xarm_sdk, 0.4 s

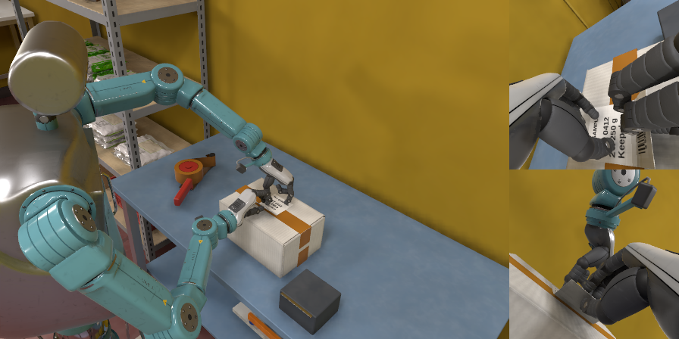R 556 51 926, 77 29 -57, 54 20 82, 8, tips 14 36 123, 21 59 125, 4 59 124. L 620 75 910, -1 1 -100, -84 54 1, 21, tips 16 -22 124, 15 -72 125, 6 -44 74. Base. Camera 156 -831 1707, 32 76 -56, 93 -38 2
right.set_servo_cartesian([555.8, 51.5, 925.8, 125.0, 0.0, 110.4])
right.set_gripper_position(68)
right.move_thumb(14.3, 36.3, 122.9)
right.move_index(21.2, 58.8, 124.5)
right.move_middle(3.9, 59.2, 123.9)
left.set_servo_cartesian([619.8, 74.7, 909.9, 179.1, -0.2, -123.0])
left.set_gripper_position(184)
left.move_thumb(15.8, -22.1, 124.3)
left.move_index(15.0, -71.8, 125.1)
left.move_middle(6.4, -43.9, 74.2)
base.move(0.0, 0.0, 0.0)

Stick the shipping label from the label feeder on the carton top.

right.set_servo_cartesian([537.2, 43.2, 927.5, 125.1, 0.0, 110.4])
right.set_gripper_position(0)
right.move_thumb(15.3, 40.3, 121.9)
right.move_index(21.2, 58.4, 124.5)
right.move_middle(3.9, 59.8, 123.9)
left.set_servo_cartesian([618.2, 76.3, 900.5, 178.5, -0.2, -122.9])
left.set_gripper_position(189)
left.move_thumb(17.6, -24.6, 124.5)
left.move_index(14.0, -77.2, 126.0)
left.move_middle(6.4, -44.0, 74.3)
base.move(0.0, 0.1, 0.0)
